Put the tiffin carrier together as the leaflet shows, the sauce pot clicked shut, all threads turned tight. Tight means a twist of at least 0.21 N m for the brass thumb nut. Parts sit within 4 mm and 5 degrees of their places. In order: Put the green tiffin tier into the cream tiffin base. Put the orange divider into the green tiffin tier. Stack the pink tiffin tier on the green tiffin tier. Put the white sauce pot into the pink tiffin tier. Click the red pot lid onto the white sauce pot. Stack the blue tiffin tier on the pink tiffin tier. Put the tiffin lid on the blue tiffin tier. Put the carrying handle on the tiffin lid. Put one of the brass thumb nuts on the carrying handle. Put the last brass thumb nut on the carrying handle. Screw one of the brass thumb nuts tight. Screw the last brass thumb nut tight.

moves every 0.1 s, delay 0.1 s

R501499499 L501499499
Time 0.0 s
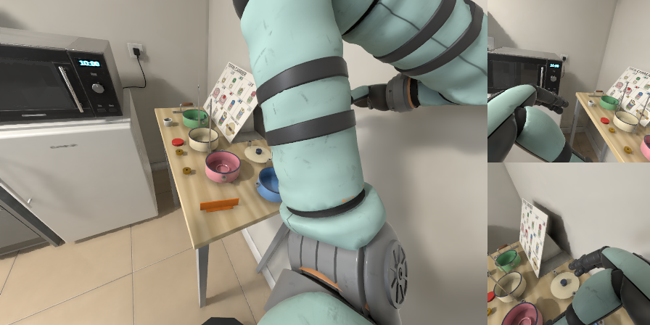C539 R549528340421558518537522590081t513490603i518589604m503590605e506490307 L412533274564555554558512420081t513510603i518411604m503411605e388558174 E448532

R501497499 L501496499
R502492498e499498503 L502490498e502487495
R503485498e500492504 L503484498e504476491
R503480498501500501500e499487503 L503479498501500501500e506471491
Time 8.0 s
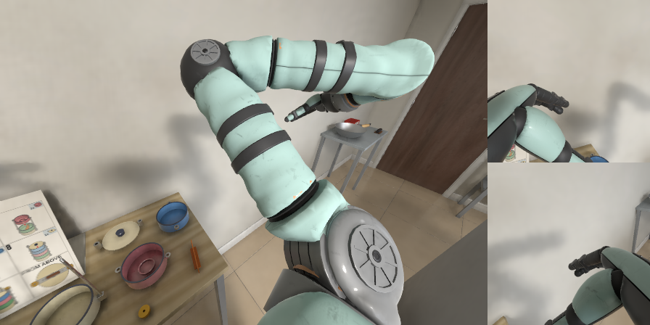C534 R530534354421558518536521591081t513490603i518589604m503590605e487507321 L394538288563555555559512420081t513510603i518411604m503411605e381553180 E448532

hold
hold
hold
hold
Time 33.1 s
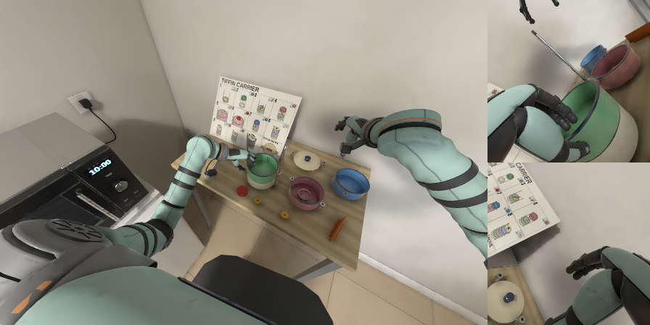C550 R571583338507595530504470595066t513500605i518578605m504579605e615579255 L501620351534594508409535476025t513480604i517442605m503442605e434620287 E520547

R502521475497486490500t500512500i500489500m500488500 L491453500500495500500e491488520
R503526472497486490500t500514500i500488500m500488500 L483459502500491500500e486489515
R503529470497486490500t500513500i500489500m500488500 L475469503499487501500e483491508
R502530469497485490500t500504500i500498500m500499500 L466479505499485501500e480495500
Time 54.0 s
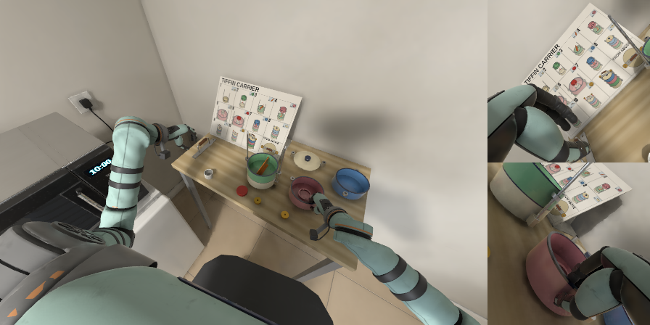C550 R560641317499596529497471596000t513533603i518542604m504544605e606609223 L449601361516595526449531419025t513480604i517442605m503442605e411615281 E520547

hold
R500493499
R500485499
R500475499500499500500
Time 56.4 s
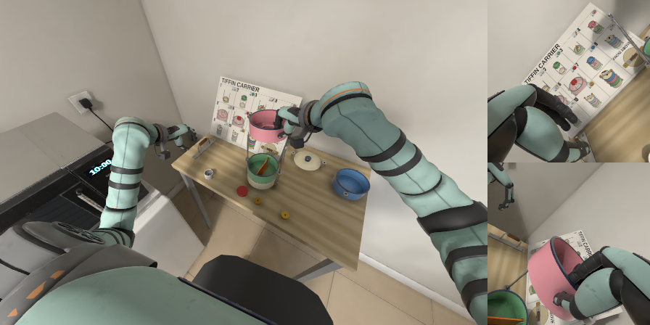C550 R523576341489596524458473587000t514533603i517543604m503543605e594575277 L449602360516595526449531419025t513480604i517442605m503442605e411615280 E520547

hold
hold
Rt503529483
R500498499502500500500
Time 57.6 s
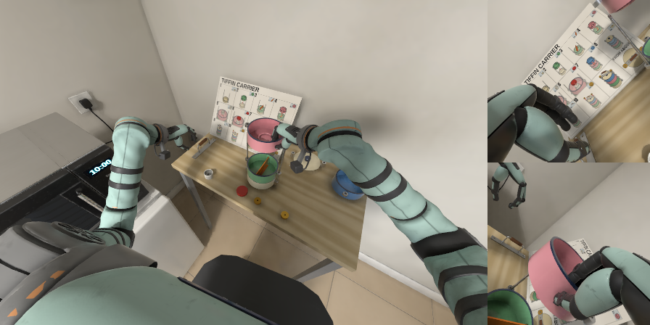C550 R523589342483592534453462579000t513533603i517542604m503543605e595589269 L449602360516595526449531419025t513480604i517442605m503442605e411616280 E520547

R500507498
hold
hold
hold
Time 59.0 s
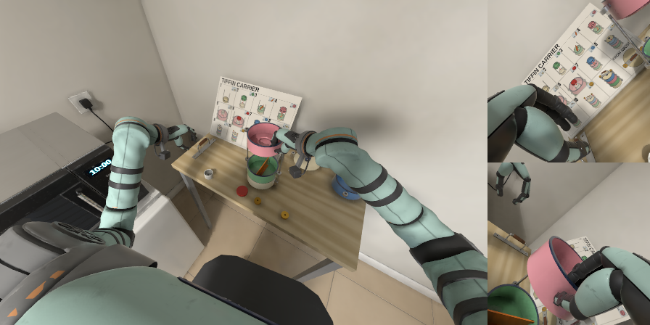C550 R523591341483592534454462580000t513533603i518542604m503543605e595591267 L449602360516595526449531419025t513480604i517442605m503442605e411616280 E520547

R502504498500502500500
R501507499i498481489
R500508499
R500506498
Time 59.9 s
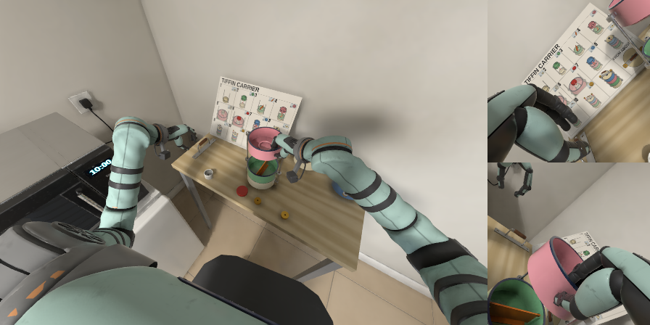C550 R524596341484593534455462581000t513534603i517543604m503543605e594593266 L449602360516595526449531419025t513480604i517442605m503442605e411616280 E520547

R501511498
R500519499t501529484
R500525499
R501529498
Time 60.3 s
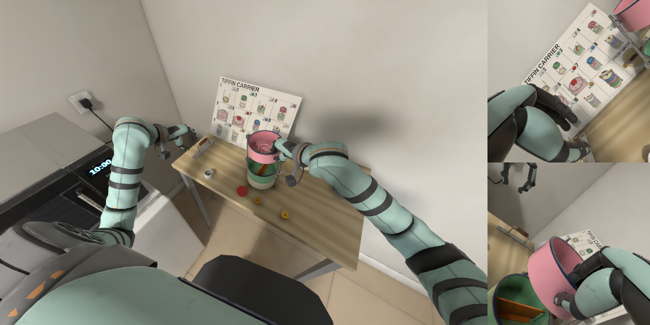C550 R524603342484593534455462581000t513534603i517543604m503543605e593598262 L449602360516595526449531419025t513480604i517442605m503442605e411616280 E520547

R501529498
R501523499
R501517498
R501511498
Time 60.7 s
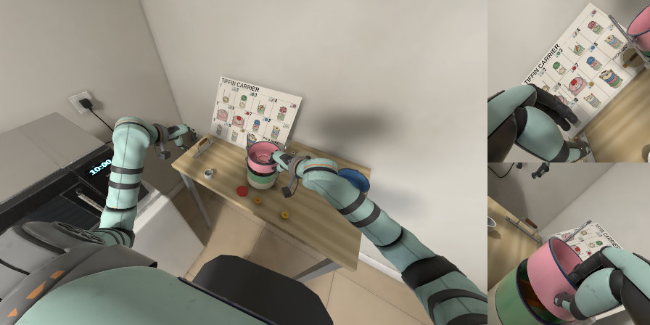C550 R524615341484593534455462581000t513533603i517542604m503543605e592603258 L449602361516595526449531419025t513480604i517442605m503442605e411615280 E520547

R500507499t501522489i499485492m501489493
Rt500508497i500495498m500496498
Rt500499500i500501500m500501500
Rt500499500i500501500
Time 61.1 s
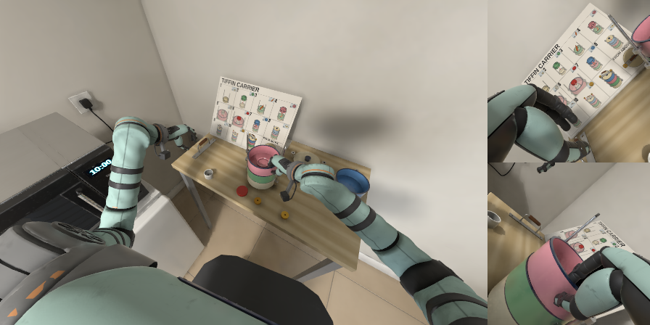C549 R524618342484593534455462581000t513533603i517543605m503543605e592604257 L449602361516595526449531419025t513480604i517442605m503442605e411616280 E520547

Rt500498500i500501500m500502500
Rt500498500i500502500
Rt500494500i500506500m500507499
Rt500487501i500513500m501513500
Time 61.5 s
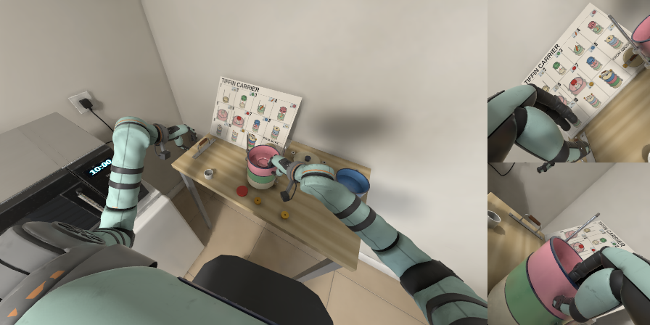C550 R524618342484593534455462581005t513529603i517547605m503547605e592604257 L449602361516595526449531419025t513480604i517442605m503442605e411616280 E520547

R501499498t500489501i500511500
Rt500495500
Rt500499500
hold
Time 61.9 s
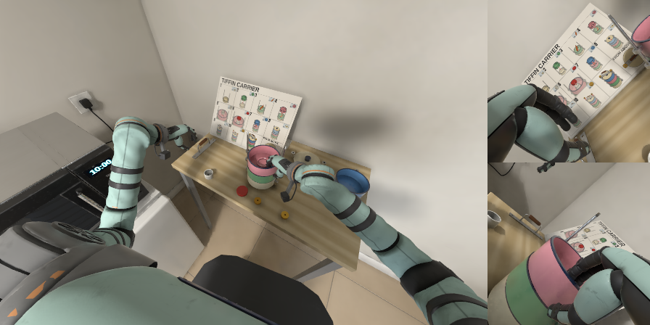C550 R524618341484593534455462581025t513520604i517558605m504558606e592604257 L449602361516595526449531419025t513480604i517442605m503442605e411616280 E520547

R500498499
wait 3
R501493499 L501493499t500505500i501495500m500495500
R501486498 L502490499499500500500t500510500i501489500m500489500
R500474498 L505499498495501498500t500515500i500484500m500484500
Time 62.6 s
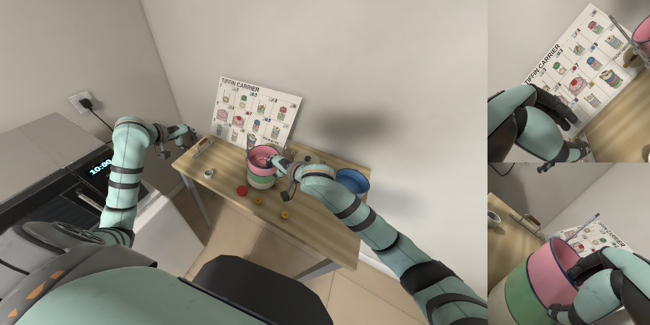C550 R524617342484593534455462581025t513520604i517558605m504558606e592603258 L449600361516595526449531419030t513482604i518440606m503440605e410614282 E520547

R500464499499501500500 L508512497492502497500t500514500i500487500m500487500
R502456499499503500500 L511526496490502496500t500509500
R505451498500504500500 L512537496489502496500e513511492
R510451496500505500500 L513541496489502496500e515512492
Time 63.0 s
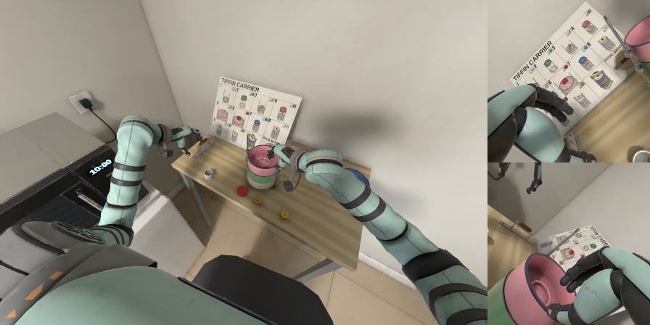C550 R524600341485593534458463583025t513520604i517558605m504558606e594596265 L453609359521597513449522417058t512496605i518425606m503425605e413616280 E520547

R517454495499508500500 L513541496489502496500e513510492
R528464493498511500500 L510537496490502497500e512507493
R537475491498514500500 L507532496493502498500e511506494
R544487489498515500500 L505522497
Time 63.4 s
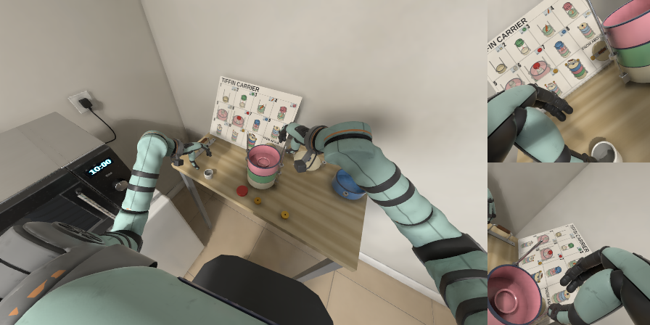C550 R534583339489593534469464588025t513520604i517558605m504558606e599587267 L457626358527596497447512416060t512497604i518425606m503425605e418620277 E520547

R548495488498515500500 L502512498499500500500
R549498489498514500500 L501504499
R548500489498514500500
R548500490498515500500
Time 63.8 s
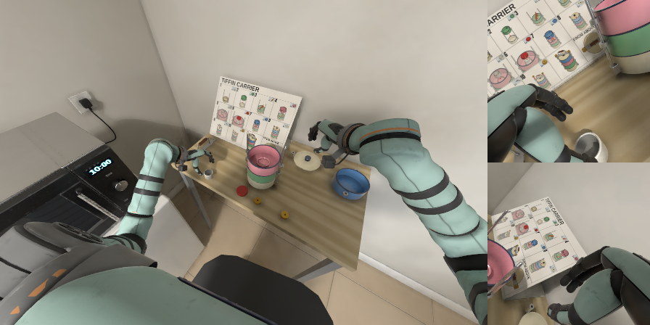C550 R554581335496594533489466594025t513520604i517558605m504558606e609586258 L458632358527596495447511416060t512497604i518425606m503425605e419621276 E520547

R547501490498515500500
R540505491498513499500
R531508492498511499500e507505484
R519510495499507500500
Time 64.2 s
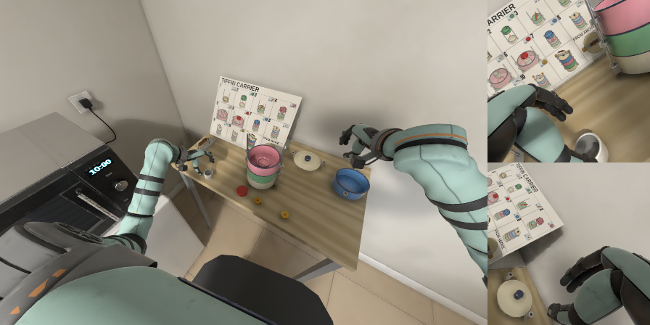C550 R573583331503595531509469595025t513520604i517558605m504558606e615586249 L458632358527596495447511416060t512497604i518425606m503425605e418621276 E520547

R509509497
R503506499500501499500
R500501499
hold
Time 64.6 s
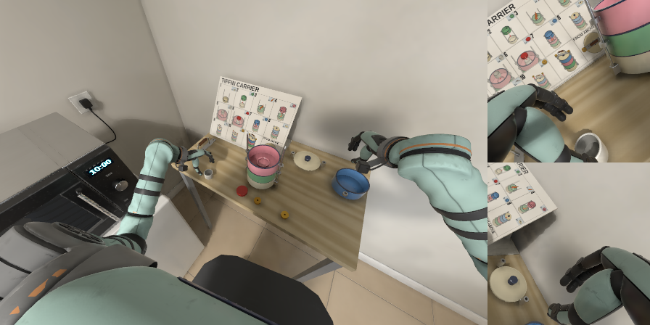C550 R577586330504595530513469594025t513520604i517558605m504558606e615588247 L458632358527596495447511416060t512497604i518425606m503425605e419621276 E520547

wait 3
R500499499
hold
R499499499
hold
hold
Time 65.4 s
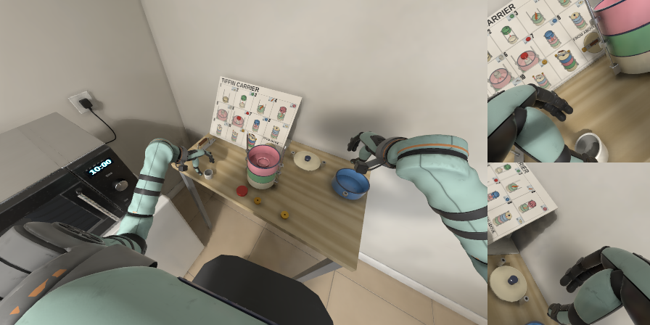C550 R577586330505595530513469594025t513520604i517558605m504558606e615588247 L458632358527596495447511416060t512497604i518425606m503425605e419621276 E520547

hold
L500505499
L500512499
L501518499
L501523500
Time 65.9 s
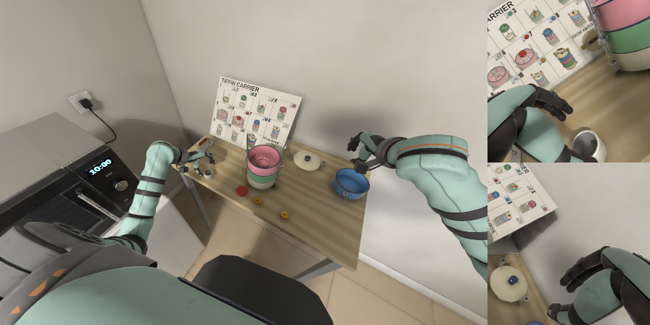C550 R577586330505595530513469594025t513520604i517558605m504558606e615588247 L458636358527596495446511416060t512497604i518425606m503425605e420622274 E520547

L500518500
L499511499
hold
L500500499
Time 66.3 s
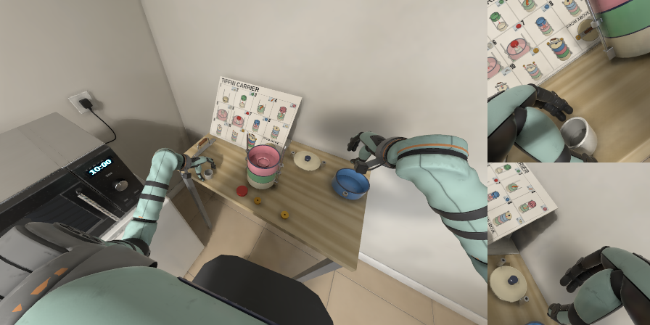C550 R577586330505595530513469594025t513520604i517558605m504558606e615588247 L458643358527596495446510416060t512497604i518425606m503425605e421623272 E520547

hold
Lt500494500i500504500m501506500
Lt500488500i500510500m501511500
Lt500488500i500511500m500512500
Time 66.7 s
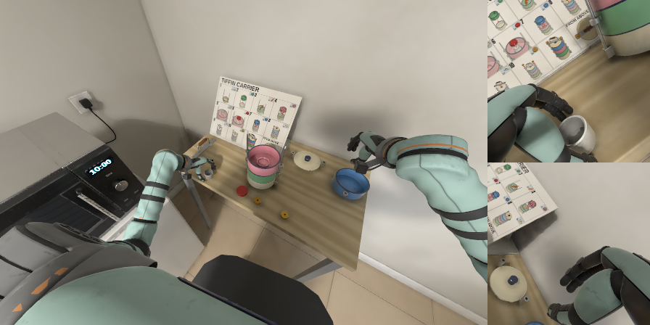C550 R577586330505595530513469594025t513520604i517558605m504558606e615588247 L458643358527596495447511416051t512492605i518428606m504430606e422623272 E520547

Lt500490500i500511500m500505500
Lt500497500i500505500m500505500
Lt500497500i500504500
Lt501490498i500508498m500505499
Lt502478494i499515496m500507497
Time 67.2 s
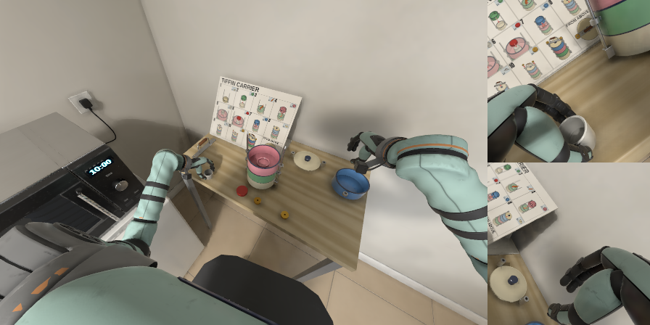C550 R577586330505595530513469594025t513520604i517558605m504558606e615588247 L458643358527596495447511416036t513485605i518438606m504437606e422623272 E520547

Lt502474492i499516495m500508497
Lt502478494i499513497m500506498
Lt501479495i500514497m500508499
Lt501482495i500513497
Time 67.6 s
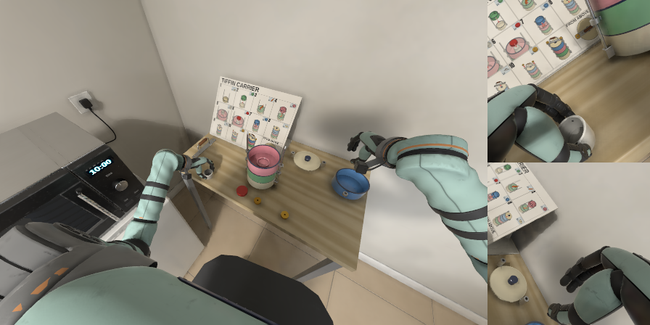C550 R577586330505595530513469594025t513520604i517558605m504558606e615588247 L458643358527596495447511416032t513483604i517439605m503438605e422623272 E520547

Lt501484497i500512498m501507499
L500495499t500489498i499508499m501505499e503501501
L500489499t500491499i499506499m500504499
L500479499t500493499i499504499m500503499
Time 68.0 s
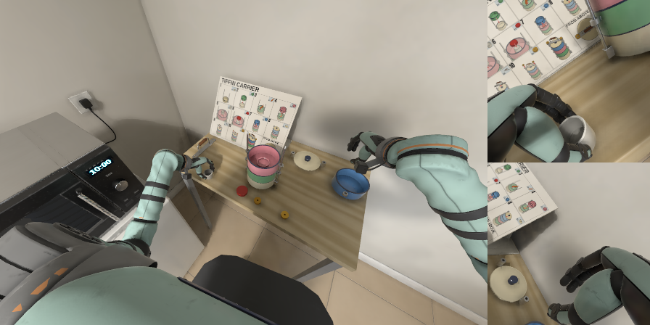C550 R577586330505595530513469594025t513520604i517558605m504558606e615588247 L458642358527596495447511416033t513484604i518439606m504438606e422623273 E520547

L501469498t500495499i500503499m500502499
L504460496t500495499
L509453493t500493499e491491517
L516453489t501489498i500506499m500503499e494491518
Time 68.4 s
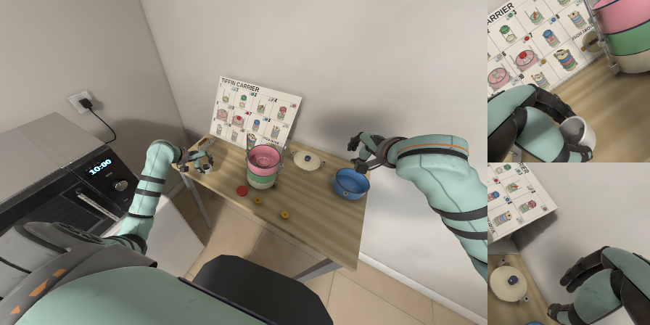C550 R577586330505595530513469594025t513520604i517558605m504558606e615588247 L460628357527596495447511416034t512485604i518439605m503438605e417619278 E520547

L525457484t501483497i499509498m500505499e496491517
L533464479t502482496i499510498m500506499e500493515
L538472476e506496513
L542477477t501485497e513497516
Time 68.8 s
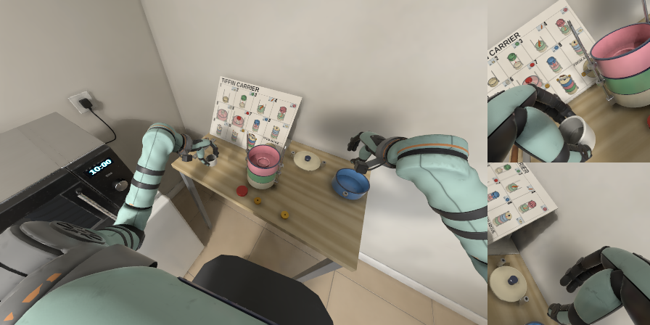C550 R577586330505595530513469594025t513520604i517558605m504558606e615588247 L471611350527596495447511416033t513484604i518439605m503438605e417617284 E520547

L545479481t501486497e519496521
L547480490t501488498i500509499e525494527
L547479499i500508499m501505499e531490532
L546479508t500489498e535487533
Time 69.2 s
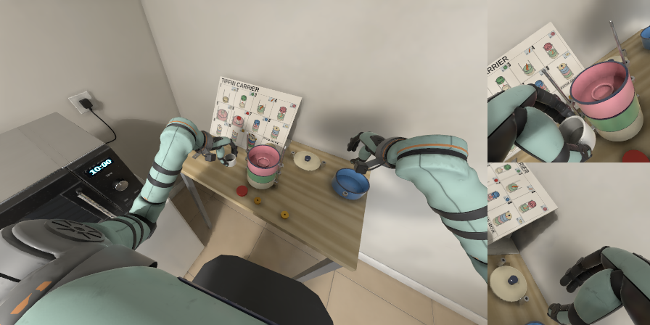C549 R577586330505595530513469594025t513520604i517558605m504558606e615588247 L491602344527596495447510416033t513484604i518439606m503438606e428614296 E520547

L545480516t500490499i500506499m500504499e537484531
L542489520t500492499i499505499e536487522
L539505520t500493499m500503499
L528521515t500494499i499504499
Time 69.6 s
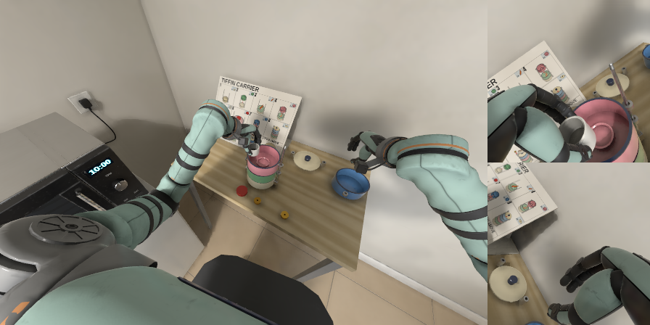C550 R576586330505595530513469594025t513520604i517558605m504558606e615588247 L510597351527596494446510416034t512485605i518439606m503438606e443608306 E520547

L512534507i500503499
L502534501
L498525499t500490498i500505499
L498513499t501487498i500507499m500504499
